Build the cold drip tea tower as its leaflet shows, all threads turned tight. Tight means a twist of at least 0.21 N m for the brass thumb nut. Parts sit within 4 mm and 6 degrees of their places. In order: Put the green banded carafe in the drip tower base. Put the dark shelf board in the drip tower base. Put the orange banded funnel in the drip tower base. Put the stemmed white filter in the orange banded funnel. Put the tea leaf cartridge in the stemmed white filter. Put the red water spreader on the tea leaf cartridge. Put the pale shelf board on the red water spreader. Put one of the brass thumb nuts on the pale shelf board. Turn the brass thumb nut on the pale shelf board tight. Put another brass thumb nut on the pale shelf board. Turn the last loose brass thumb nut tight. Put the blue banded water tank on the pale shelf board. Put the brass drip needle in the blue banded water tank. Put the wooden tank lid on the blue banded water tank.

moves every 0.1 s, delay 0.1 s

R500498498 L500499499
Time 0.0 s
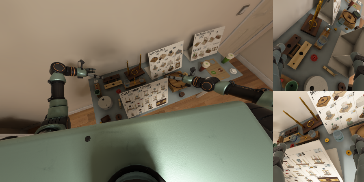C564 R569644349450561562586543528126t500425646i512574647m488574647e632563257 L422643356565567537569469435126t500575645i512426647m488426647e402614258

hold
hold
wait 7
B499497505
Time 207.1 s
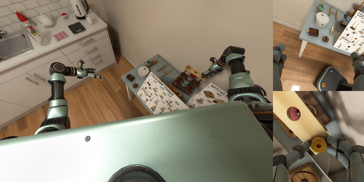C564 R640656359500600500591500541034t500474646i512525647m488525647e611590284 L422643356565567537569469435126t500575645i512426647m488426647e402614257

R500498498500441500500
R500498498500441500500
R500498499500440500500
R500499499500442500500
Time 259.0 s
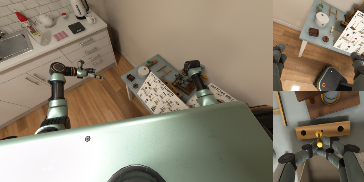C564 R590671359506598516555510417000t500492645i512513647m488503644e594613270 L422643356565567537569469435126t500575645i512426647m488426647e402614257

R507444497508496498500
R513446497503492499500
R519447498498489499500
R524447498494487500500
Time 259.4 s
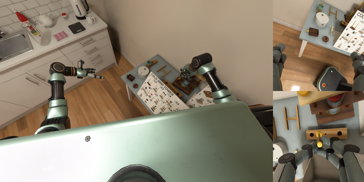C564 R592648359509595529560518422000t500492645i512513647m488503644e609602266 L422643356565567537569469435126t500575645i512426647m488426647e402614257

R525448498492486500500
R526447498492485500500
R526449499492484500500
R528449502491484500500
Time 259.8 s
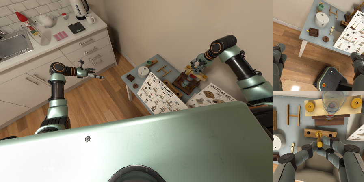C564 R603625358504598520576510436000t500492645i512513647m488503644e624577272 L422643356565567537569469435126t500575645i512426647m488426647e402614257

R533457506492485500500
R535467510493487500500
R533481515495490500500
R526494519497493500500
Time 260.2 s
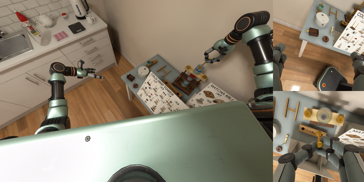C564 R616610361501599510587505450000t500492645i512513647m488503644e622576279 L422643356565567537569469435126t500575645i512426647m488426647e402614257

R518504520498497499500
R511508517
R504506509t500506498i500488495
hold
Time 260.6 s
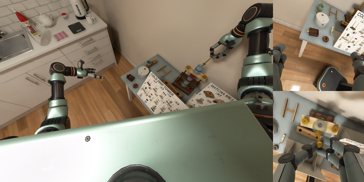C564 R624610369499600507590504456000t500492645i512513647m488503644e613580291 L422643356565567537569469435126t500575645i512426647m488426647e402614257

hold
hold
hold
hold
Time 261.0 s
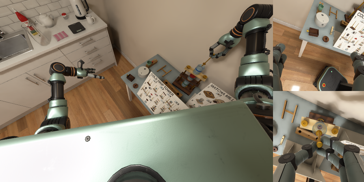C564 R624611370500600507589503455000t500491645i512512647m488503644e613580292 L422643356565567537569469435126t500575645i512426647m488426647e402614257

hold
R498499499
hold
hold
